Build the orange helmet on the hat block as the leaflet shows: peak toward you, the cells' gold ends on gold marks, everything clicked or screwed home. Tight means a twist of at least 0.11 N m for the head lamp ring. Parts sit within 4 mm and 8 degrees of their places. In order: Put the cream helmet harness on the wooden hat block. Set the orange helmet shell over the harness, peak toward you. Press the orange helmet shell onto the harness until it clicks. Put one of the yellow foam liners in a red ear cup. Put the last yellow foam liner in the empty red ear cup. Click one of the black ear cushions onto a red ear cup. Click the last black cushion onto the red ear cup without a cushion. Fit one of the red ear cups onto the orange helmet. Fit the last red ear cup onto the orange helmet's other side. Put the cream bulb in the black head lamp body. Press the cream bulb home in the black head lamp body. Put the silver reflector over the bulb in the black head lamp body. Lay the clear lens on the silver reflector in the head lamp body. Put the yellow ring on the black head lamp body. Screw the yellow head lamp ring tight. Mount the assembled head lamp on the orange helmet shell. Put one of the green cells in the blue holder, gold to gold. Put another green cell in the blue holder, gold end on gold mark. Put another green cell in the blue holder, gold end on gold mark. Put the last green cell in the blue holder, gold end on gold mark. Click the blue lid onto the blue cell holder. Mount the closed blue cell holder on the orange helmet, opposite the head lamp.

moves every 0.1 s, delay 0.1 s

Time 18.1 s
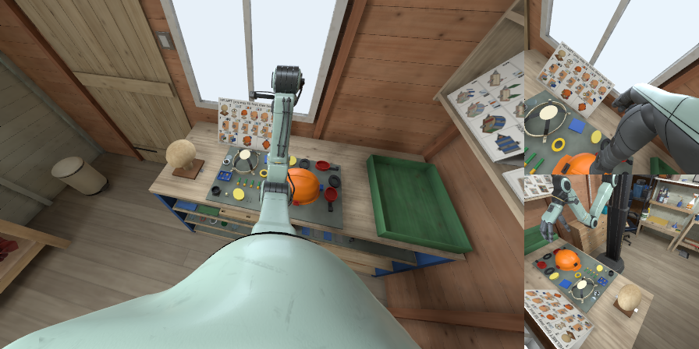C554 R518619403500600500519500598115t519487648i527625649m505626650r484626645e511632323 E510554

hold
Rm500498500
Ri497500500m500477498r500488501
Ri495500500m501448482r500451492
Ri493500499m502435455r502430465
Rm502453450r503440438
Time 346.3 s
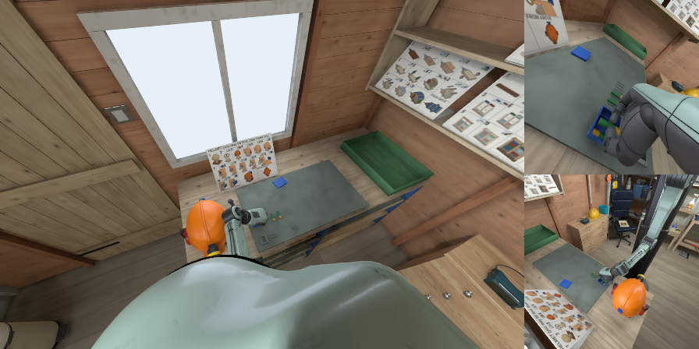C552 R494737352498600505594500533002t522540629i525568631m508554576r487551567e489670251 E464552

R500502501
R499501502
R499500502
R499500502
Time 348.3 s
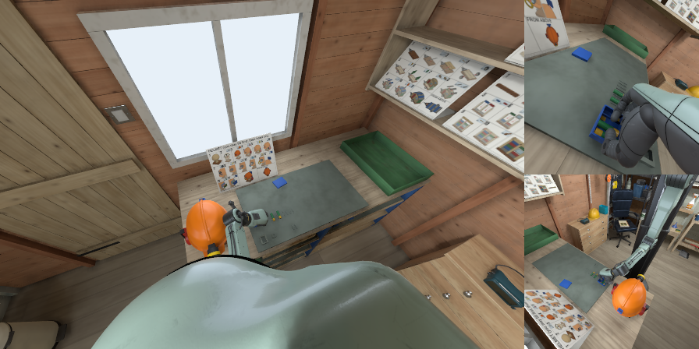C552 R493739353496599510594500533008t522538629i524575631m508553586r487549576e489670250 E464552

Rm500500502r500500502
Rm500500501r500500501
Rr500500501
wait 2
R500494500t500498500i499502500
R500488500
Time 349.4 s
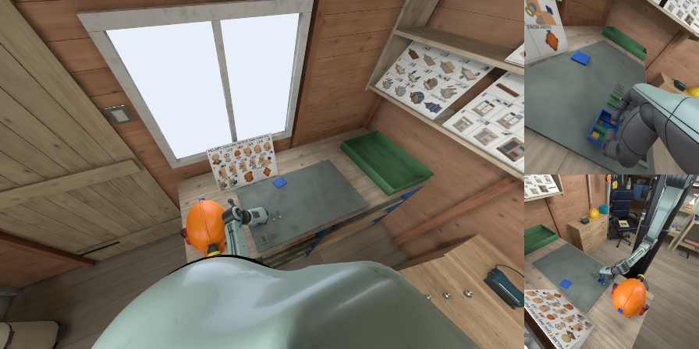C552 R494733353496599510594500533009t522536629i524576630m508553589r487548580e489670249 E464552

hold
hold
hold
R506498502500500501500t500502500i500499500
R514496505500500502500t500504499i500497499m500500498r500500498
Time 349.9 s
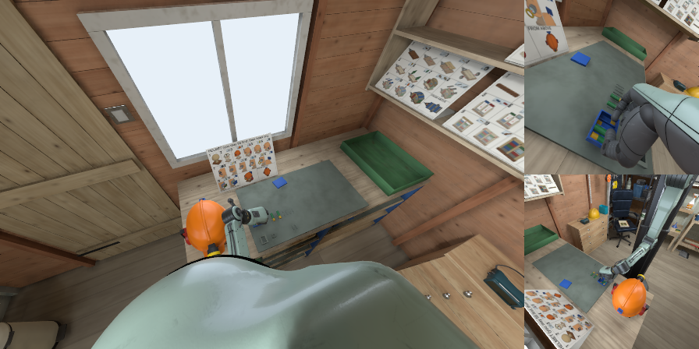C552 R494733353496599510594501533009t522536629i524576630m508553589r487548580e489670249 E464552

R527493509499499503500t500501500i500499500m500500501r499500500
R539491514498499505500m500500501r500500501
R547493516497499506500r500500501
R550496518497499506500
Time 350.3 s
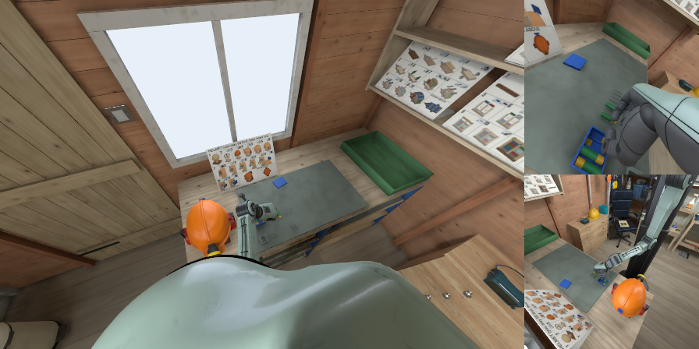C552 R507730357489599508594508534007t522538629i524575630m508553589r486548580e490670252 E464552

R545502515498499505500
R535508512499499504500
R521510507499500502500
R510509503499500501500
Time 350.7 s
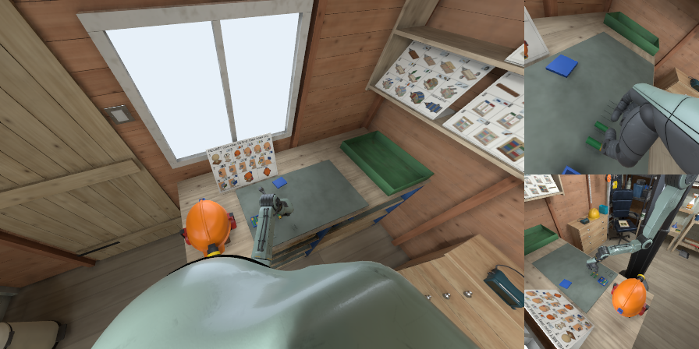C552 R525731363480598504592517536007t522538629i524575630m508553590r486548580e494668260 E464552

R503506500500500500500
R500502500
hold
hold
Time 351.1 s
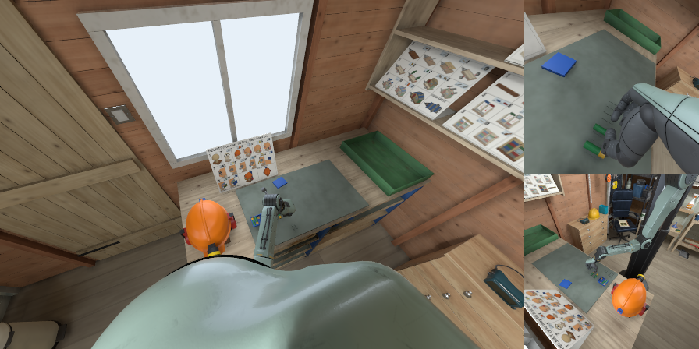C552 R526733363480598504592517536007t522538629i524575630m508553590r486548580e495668262 E464552

hold
R500506500
R500512500
R500517500
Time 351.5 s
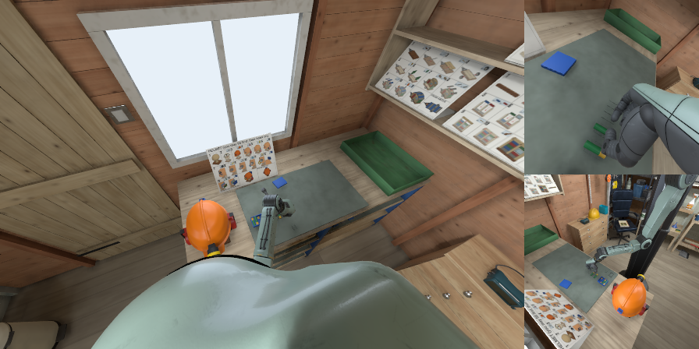C552 R526735363480598504592517535007t522538629i524575630m508553590r486548580e495668262 E464552

R500520500
R500517500
R500512500
R500507500
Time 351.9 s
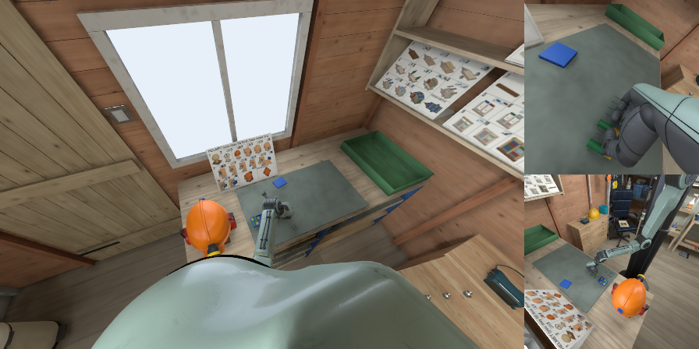C552 R526743363480598504592517535007t522538629i524575630m508553590r486548580e495668263 E464552

R500504500
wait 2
Rt500502500i500499500
Rt500505500i500495500
R499501500
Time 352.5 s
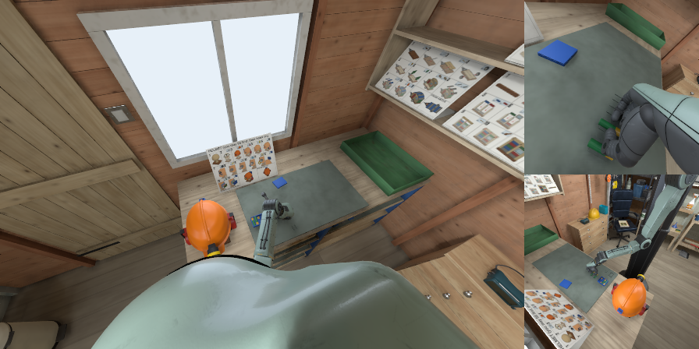C552 R526745363480598504592517535007t522538629i524575630m508553590r486548580e495668263 E464552

Rt500504500i500495500
R500500500t500499500i500495500
Rt501498500i501495500
Rt500500499i500499499
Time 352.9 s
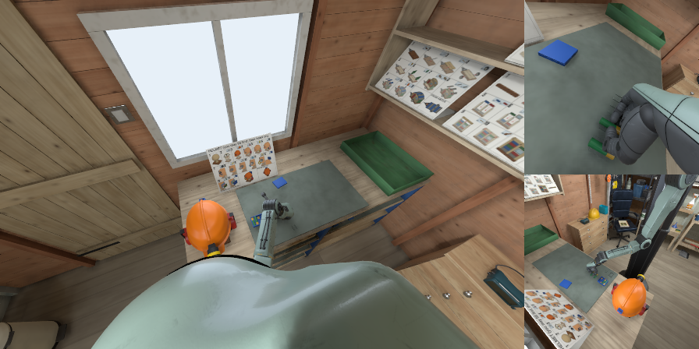C552 R526745364480598504592517535000t522542629i524570631m508553590r486548580e495668263 E464552

Rt501504498i501499498m500500497r500500497
Rt500506498i500498498m500499496r500500496
Ri501496499
Ri500496498m500500496r500500496
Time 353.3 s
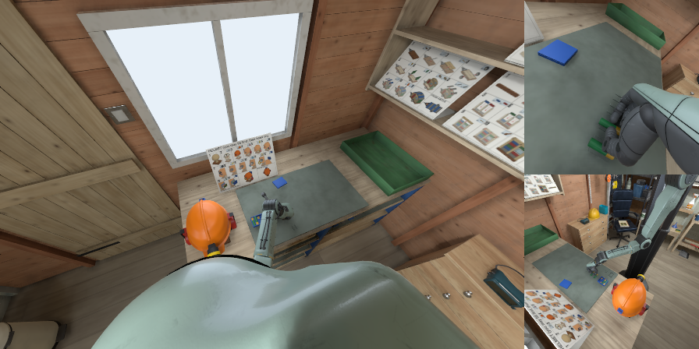C552 R526745363480598504592517535001t522541629i525569630m508553587r487548577e495668263 E464552

Rt501505498m500500496
Rm500500496r500500497
Ri501496498m500500496r500501497
R500497500
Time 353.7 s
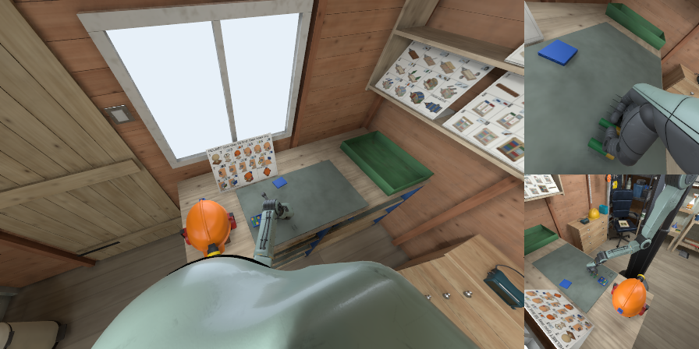C552 R526745363480598504592517535000t522541629i524569631m508552582r487548573e495668263 E464552

R500493500500499500500m500500496r500501497
R499488500500495500500
R498485500500490499500m500501497r500501497
R497485500500483499500
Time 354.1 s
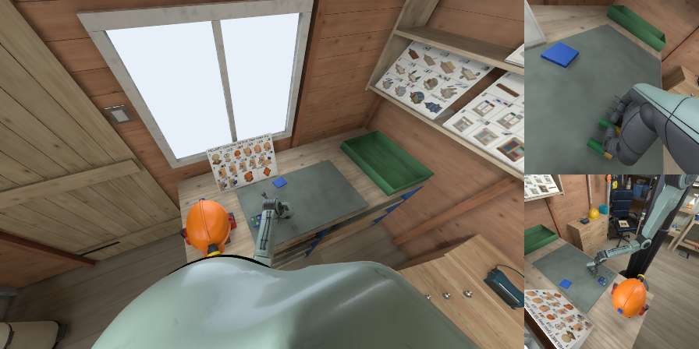C552 R526742363480598503591517538000t522541629i525569631m508552578r486550570e495668262 E464552

R496487499500478499500
R494489498501474499500m500501499r500502499
R492491499501472499500
R491492498501472499500
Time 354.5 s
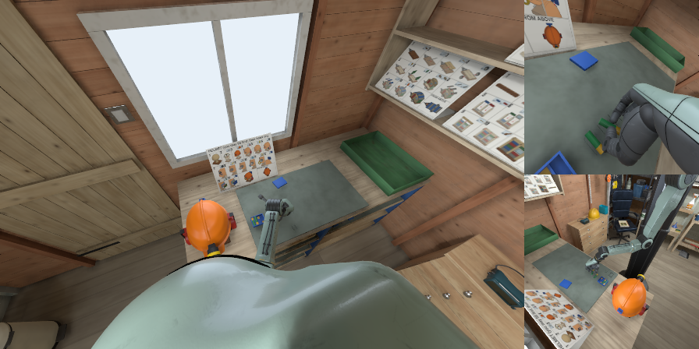C552 R524736363482598497574515566001t522541629i525569631m508553576r486551568e495669258 E464552

R490493498502472500500
R490494498502471500500
R490495497501471500500
R490495497501472500500
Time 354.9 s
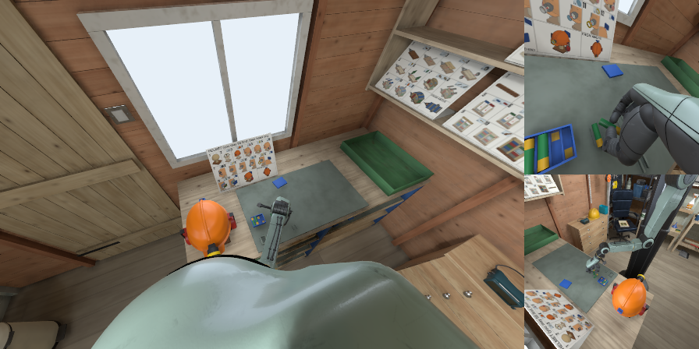C552 R520733362486599492539513591001t522541629i525569631m508554576r486552567e495669255 E464552

R490495498502472501500
R489495498502471501500
R489496497501471501500
R489496497501471501500
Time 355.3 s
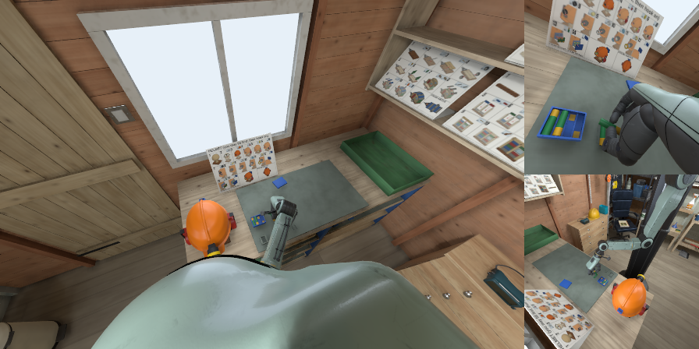C552 R515731361490599490496510599001t522541629i525569631m508554576r486552567e497669256 E464552

R488497497501471501500
R489497497501471501500
R489497497501471501500
R489497497500471502500
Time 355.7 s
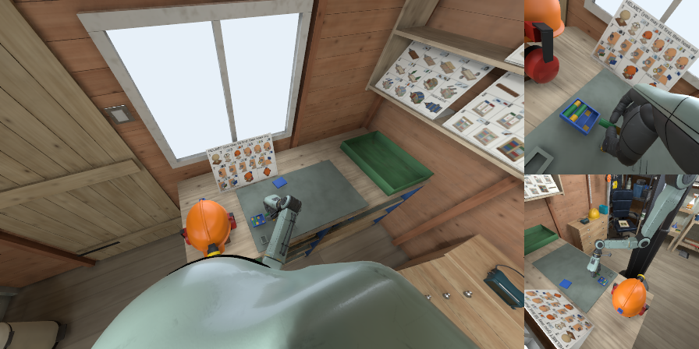C552 R510729359495599489453508588001t522541629i525569631m508554576r486552567e499668262 E464552

R488498496500471502500
R488498497500471502500
R488499497500471501500
R489499497500471501500
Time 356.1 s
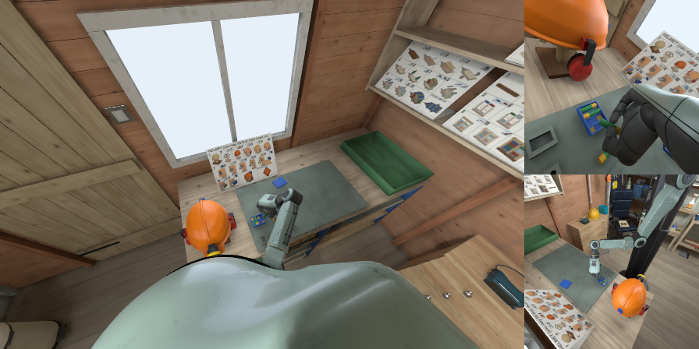C552 R505728358498599489419505559001t522541629i525569631m508554576r486552567e502665271 E464552

R489499496499471502500
R489500497499472502500
R488502497499472502500
R489504497499472502500
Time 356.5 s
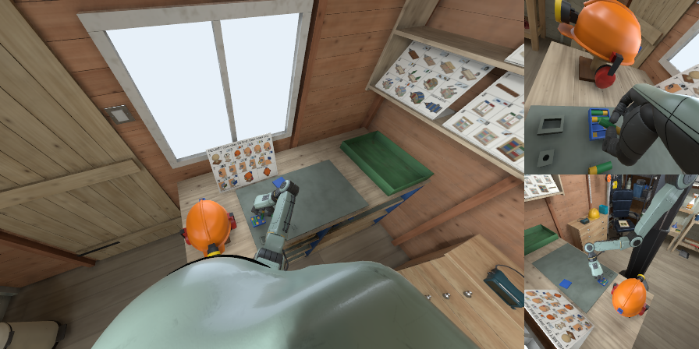C552 R500728357501599490402503518001t522541629i525569631m508554576r486552567e504661281 E464552

R491505498499473501500
R493507498499477501500
R495508499500482501500
R498508499500488501500
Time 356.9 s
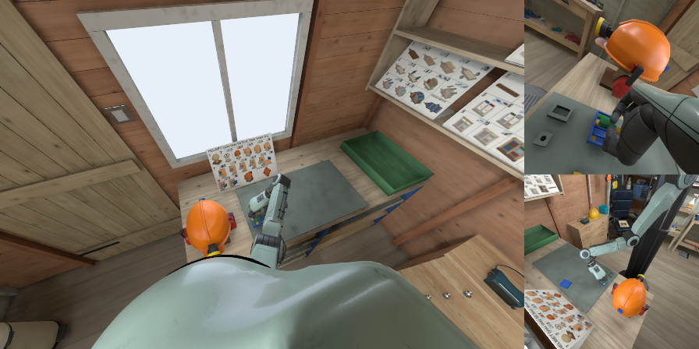C552 R497731356503599490403501477001t522541629i525569631m508554576r486552567e503656292 E464552

R499506499499494500500
R500503500500498500500
hold
hold
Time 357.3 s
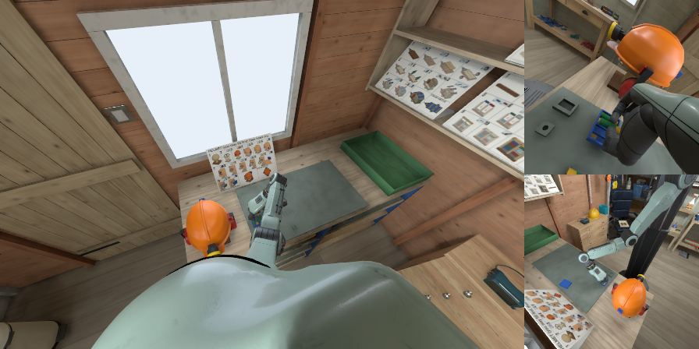C552 R496733356504599490406500466001t522541629i525569631m508554576r486552567e503654296 E464552

hold
hold
R499502500501500500500
R499504501503499501500
R499506501503498502500
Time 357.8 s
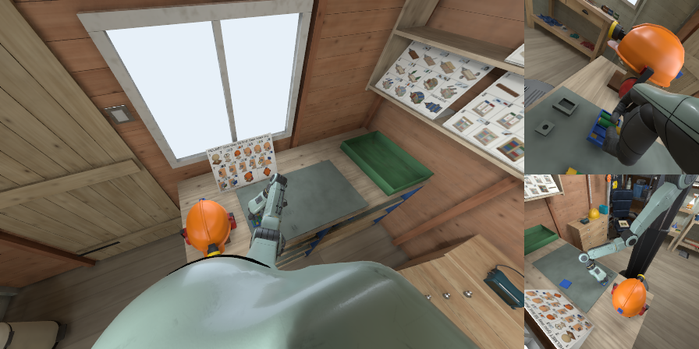C552 R496734356504600491406500466001t522541629i525569631m508554576r486552567e503654295 E464552

R500507501503498502500
R500507501
R500505500501500500500
R501502499
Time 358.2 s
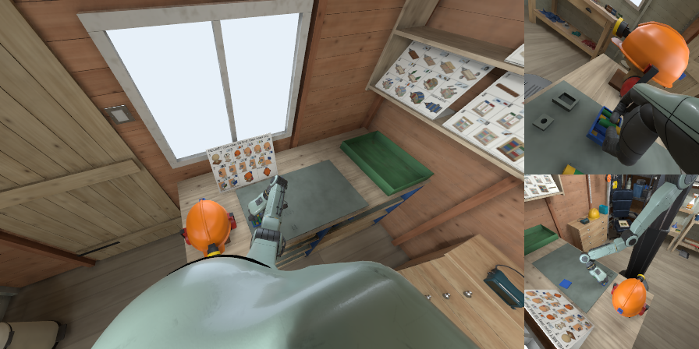C552 R495737356501600495407499463001t522541629i525569631m508554576r486552567e503654295 E464552

R501501497
R501500497
hold
hold
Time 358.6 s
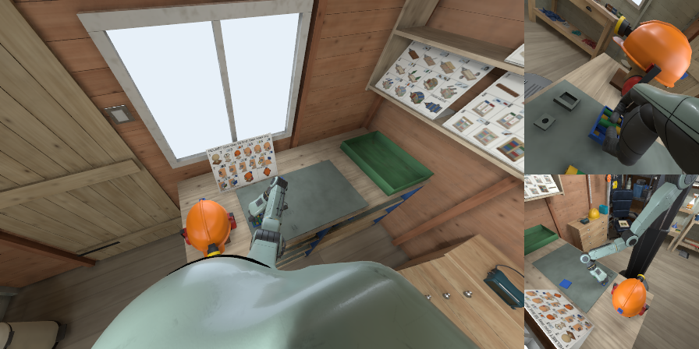C552 R496737356502600496407500464001t522541629i525569631m508554576r486552567e503655294 E464552

R500501500
R500502500
R500502500499500499500
R500501501496500498500
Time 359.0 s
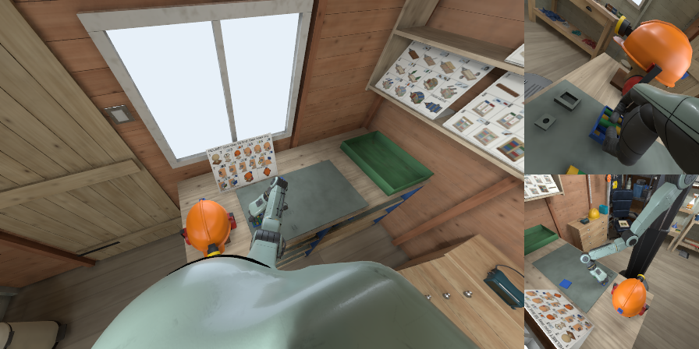C552 R496738355502600495407500464001t522541629i525569631m508554576r486552567e503655294 E464552

R499501501495500498500t501503498
R499501501497500499500t500501499i500499499
Rt500499500i500501500
hold
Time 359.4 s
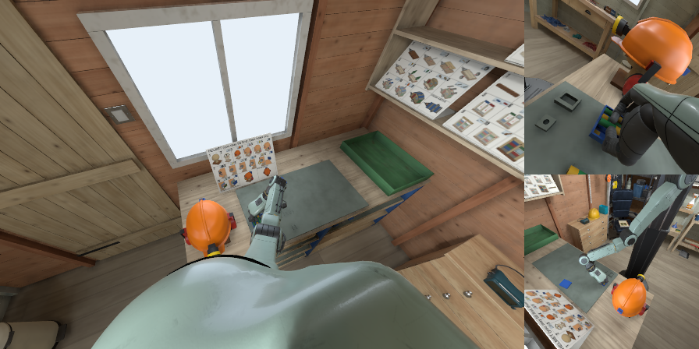C552 R496739355504599490407500464002t522541629i525569631m508554576r486552567e503652298 E464552

R500500499500500500500t500499500i500502500
Rt500497500i499504500m500499505r500498504
Ri499505500m500498508r500498506
Rm500498509r500499506
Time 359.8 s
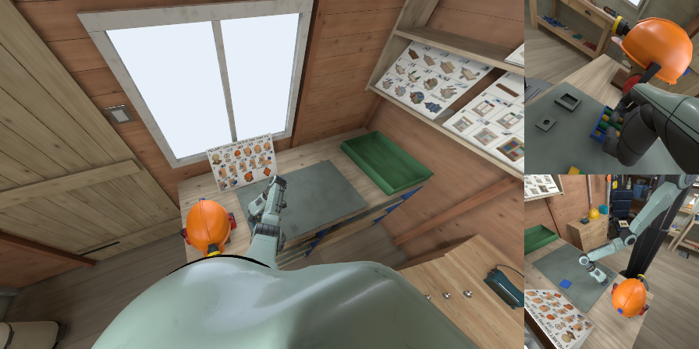C552 R496739356504599490407500464004t522540629i524571631m508554577r486552568e503652299 E464552

Rm500500507r500499507
Rm500500506r500499506
Rr500498505
hold
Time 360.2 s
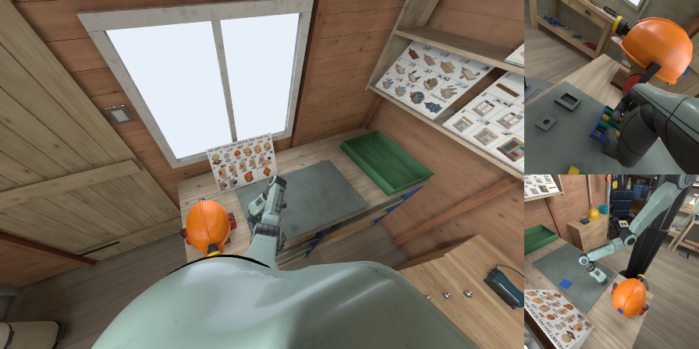C552 R496739356504599490407500464007t522538629i524575631m508552587r487549577e503652299 E464552

hold
Rr500500501
Rm500501501
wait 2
R500494500t500499500i500501500
R500488500
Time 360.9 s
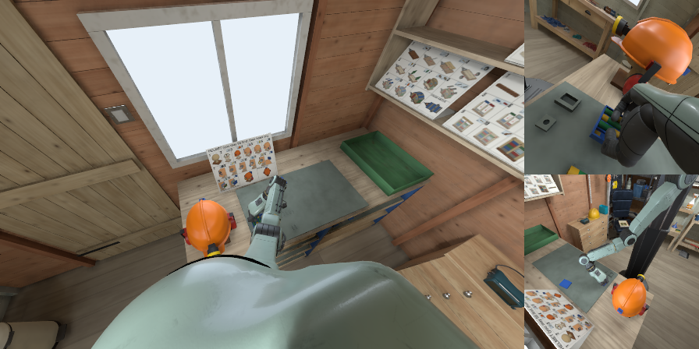C552 R496739356504599490407500464007t522538629i524575631m508553590r487548580e503652299 E464552

R500486499
R500487499
R500493500
R500498500
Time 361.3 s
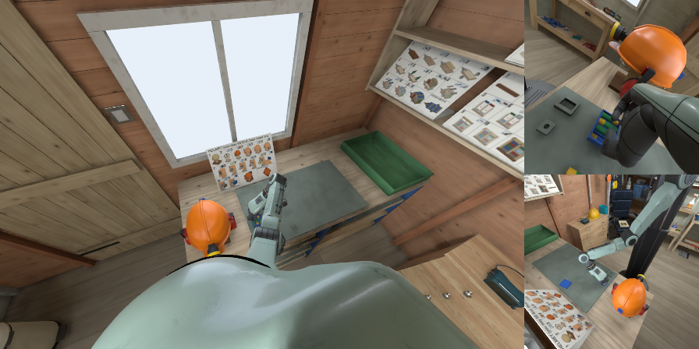C552 R496733356504599490407500464009t522537629i524576631m508553590r487548580e503654296 E464552

hold
hold
hold
R501500500500503500500t500501500i500499500
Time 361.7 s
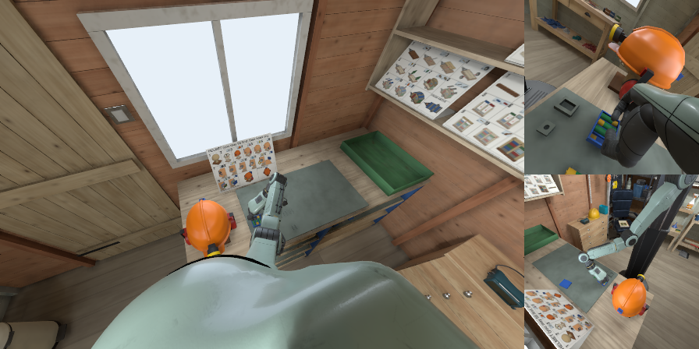C552 R496732355504599490407500464009t522537629i524576631m508553590r487548580e503654296 E464552

R502500501500507500500
R503499501500513500500
R504498501500519499500
R506498501500524499500
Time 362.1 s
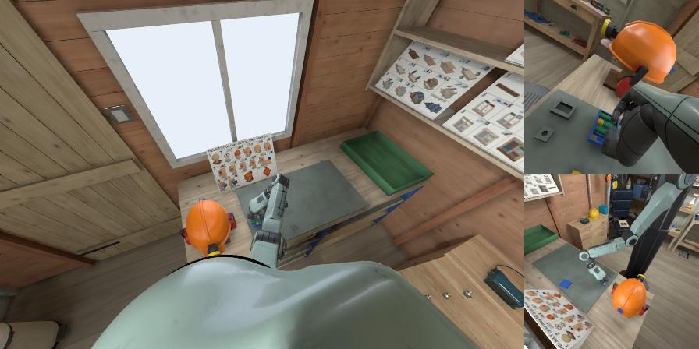C552 R497732356503599489402500478007t522538629i524575631m508553590r487548580e504655293 E464552

R507498501500527499500
R507498501501528499500
R507499501501528499500
R507499501500527499500
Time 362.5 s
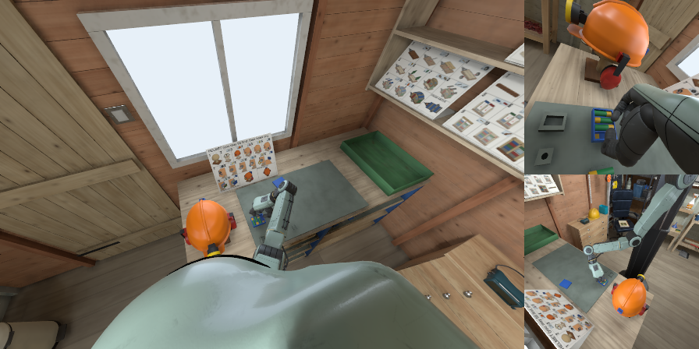C552 R500731356500599489402502520007t522538629i524575631m508553590r487548580e504661283 E464552

R507498501500527499500
R506498502500528499500
R507499502500528499500
R507499501500528499500
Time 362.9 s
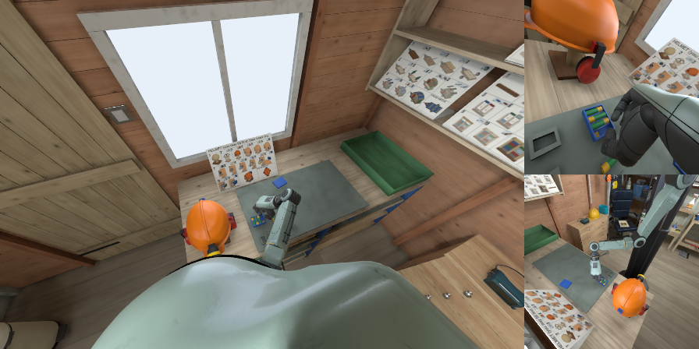C552 R503730357496599489420504559007t522538629i524575631m508553590r487548580e502665271 E464552

R507498501500528499500
R507498501500527499500
R507499501500527499500
R507499501499528499500
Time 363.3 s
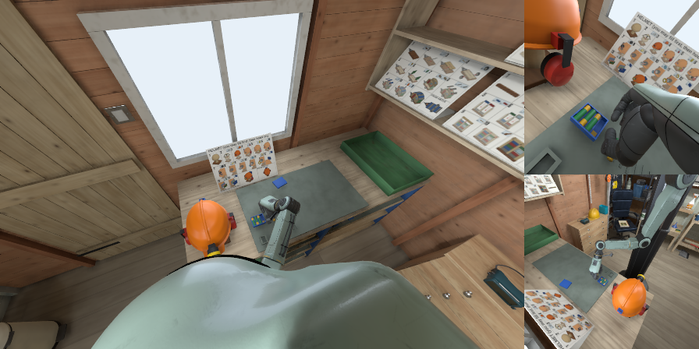C552 R506729358492599490452505588007t522538629i524575631m508553590r487548580e498668261 E464552

R507499501499528499500
R506499501499528499500
R506499501499527499500
R506499501500527499500
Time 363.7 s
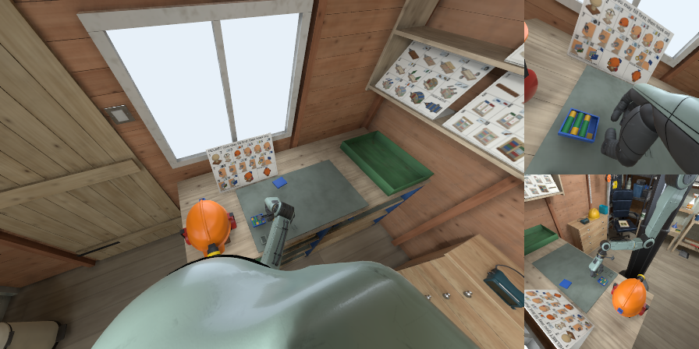C552 R509729358489599492494507600007t522538629i524575631m508553590r487548580e495669252 E464552

R507500501499527499500
R507500501499526499500
R506500501499526499500
R506501501499526500500
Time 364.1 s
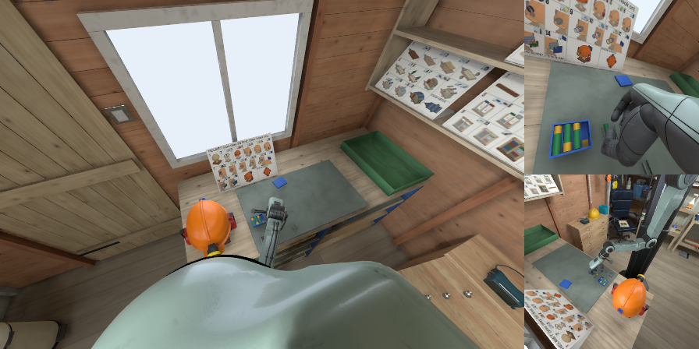C552 R512729359487599496534508594007t522538629i524575631m508553590r487548580e493670248 E464552

R506500501499526500500
R506501501499527500500
R506502502499527500500
R506503501499527500500
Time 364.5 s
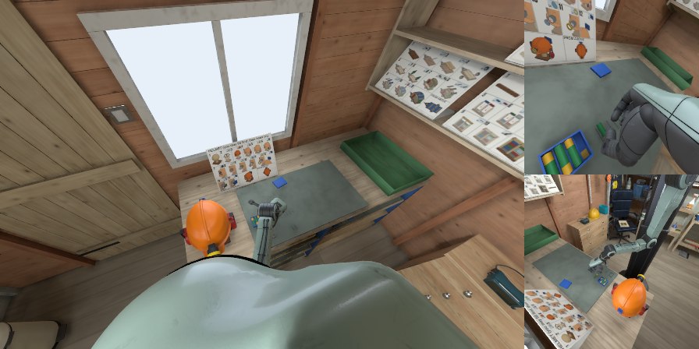C552 R515729360486599501569509572007t522538629i524575631m508553590r487548580e492670249 E464552

R505504501499526500500
R503507501499522500500
R502509500499517500500
R501508500499510500500
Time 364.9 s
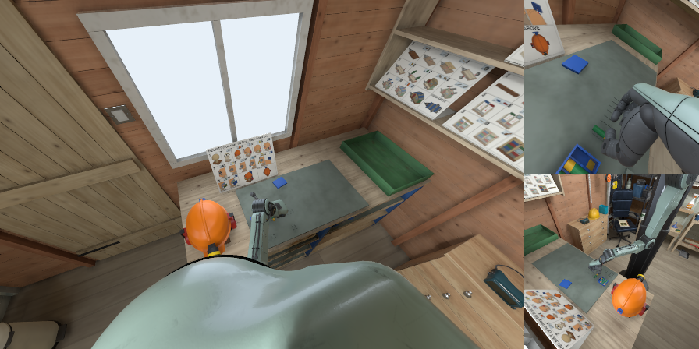C552 R517731360486599505590510542007t522538629i524575631m508553590r487548580e492669254 E464552

R500506500500505500500
R500503500
hold
hold
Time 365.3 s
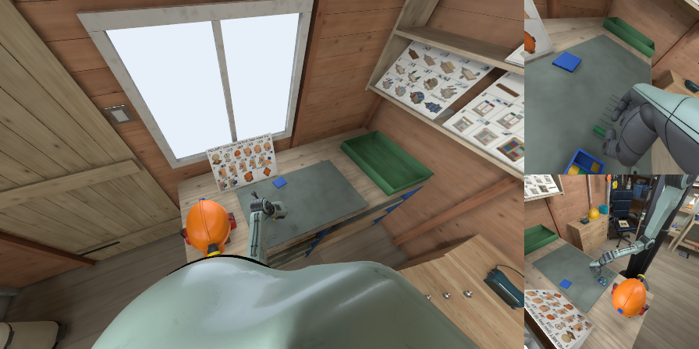C552 R517733360487599506593510535007t522538629i524575631m508553590r487548580e492669256 E464552

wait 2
R500506500
R500512499
R500517499499500500500
R500520499
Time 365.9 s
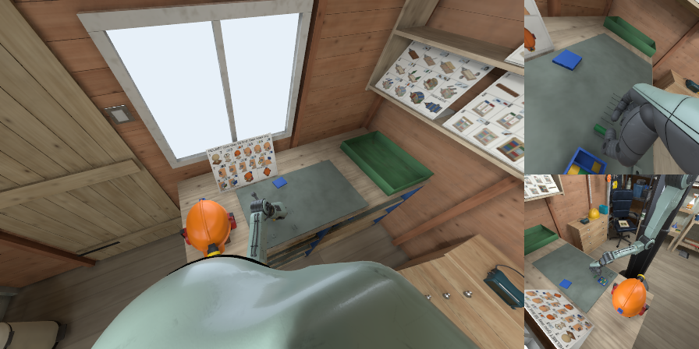C552 R517736360487599506593510536007t522538629i524575631m508553590r487548580e492669256 E464552

R500517500
R500512500
R500507500
R500504499
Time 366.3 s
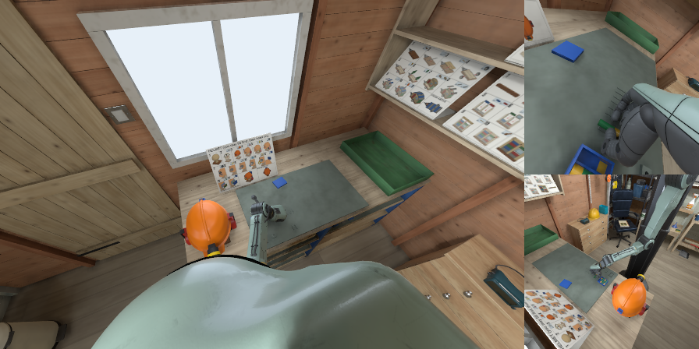C552 R517744360487599505593511535007t522538629i524575631m508553590r487548580e492669257 E464552

hold
hold
R500500500i500498500
Rt500503500i500495500
Ri501495500
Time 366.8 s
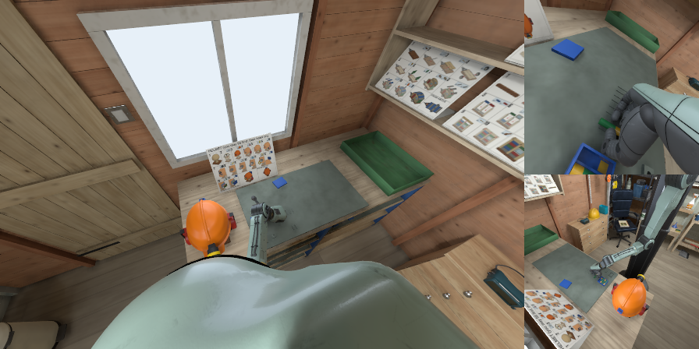C552 R517745360487599505593511535007t522538629i524575631m508553590r487548580e492669257 E464552

Rt500504500i501495500
Rt500503500i501495500
Rt500503500i500495500
R500501500t500499499i500499499
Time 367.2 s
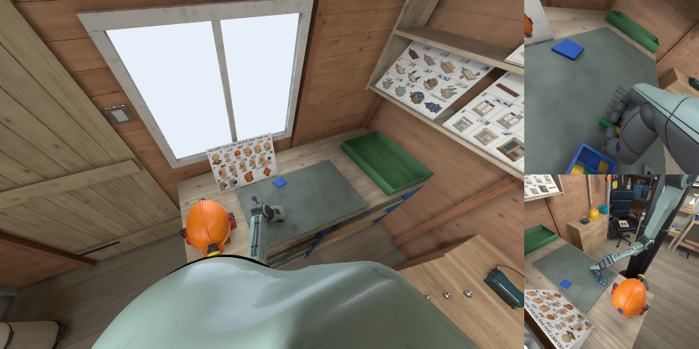C552 R517745360487599505593511535001t522541629i525569631m508553590r487548580e492669257 E464552

Rt500502498i500497498m500500498r500500498
Rt501504497i501496497m500499496r500500496
hold
Rt501505498i501495498m500500496r500500496
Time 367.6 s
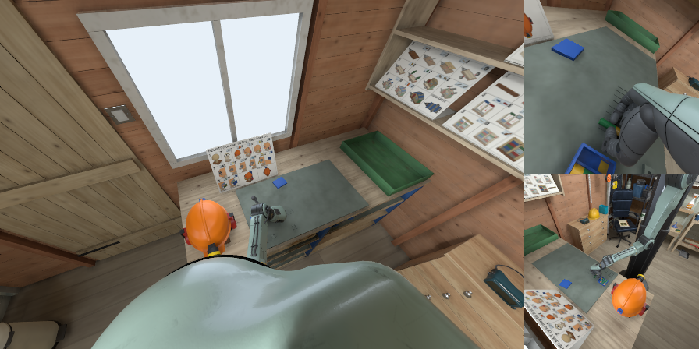C552 R517745360487599505593511535001t522540629i524568631m508553588r487548578e492669258 E464552

Rm500500496r500500497
Rm500500496r500500497
R500499500m500500496r500501497
R500496500
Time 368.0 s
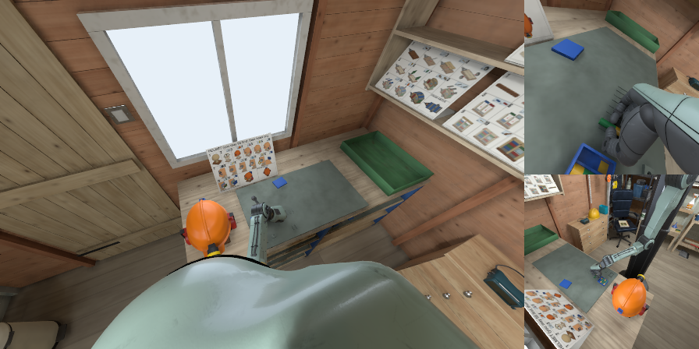C552 R517745360487599505593511535001t522541629i525568631m508552583r487548574e492669258 E464552

R499493500m500500496r500501497
R495486499501500499500
R489479497501500498500m500500497r500501497
R480476495501500497500
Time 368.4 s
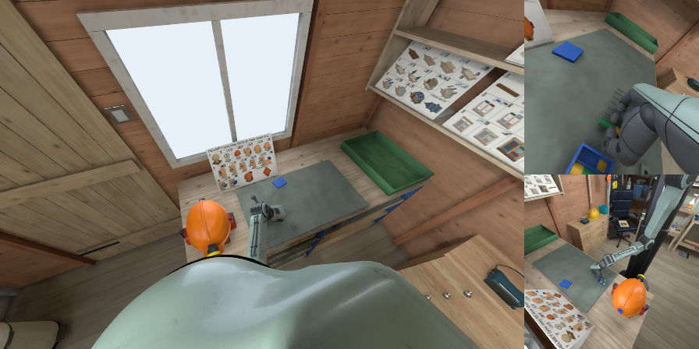C552 R516741359487599506593510535001t522540629i525568631m508552578r486550570e492669256 E464552

R473478493502500495500m500501498r500501498
R473486492502500495500
R476494494501501496500
R484501496
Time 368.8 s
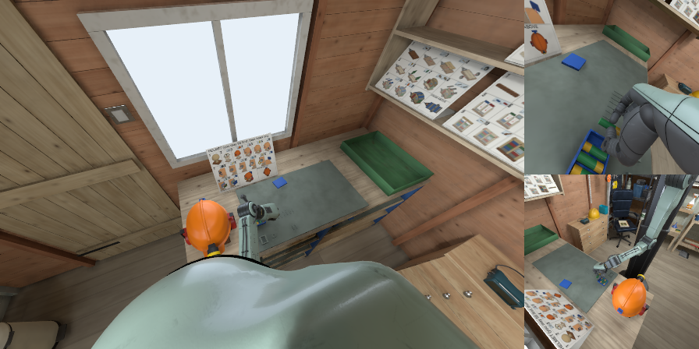C552 R506732357494599509593502535001t522540629i525568631m508553576r486551568e490670252 E464552

R493504498500500500500
R498504499
hold
hold
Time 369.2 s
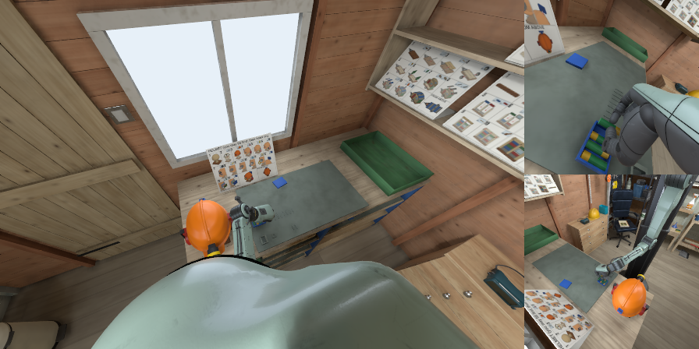C552 R502733356496599509594500535001t522540629i525568631m508553576r486551568e490670251 E464552

hold
hold
R500501500499501499500
R500504500498503499500
R500507499497503499500
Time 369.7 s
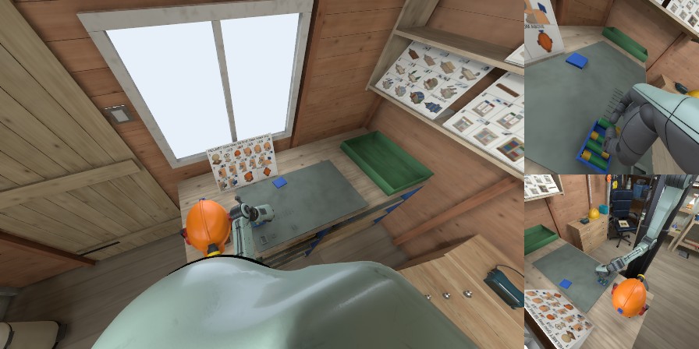C552 R502733356497600509594500534001t522540629i525568631m508553576r486551568e490670252 E464552

R500508499497503499500
R499506500
R499505500
R500503501
